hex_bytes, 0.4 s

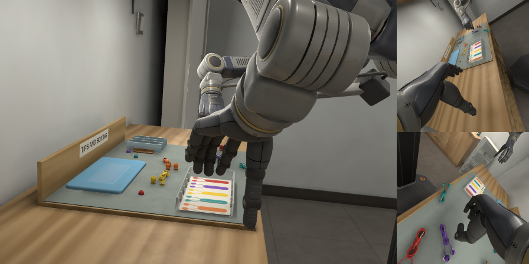R 68 247 1041, -1 100 -2, 13 -2 -99, 19, tips 17 23 106, 17 70 108, 6 44 74, -10 40 66, -21 39 59. L 55 168 456, -6 98 19, 30 20 -93, 96, tips 15 12 123, 21 -106 124, 4 -106 125, -13 -107 122, -28 -104 102. Base. Camera 313, 2 21 98, 100 -8 0

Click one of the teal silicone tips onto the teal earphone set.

8DA8BC87981380D1CDCD6800800800800800800800800800800800800800800800800800800800800800000800800800800800800800800800800800800800800800800800800
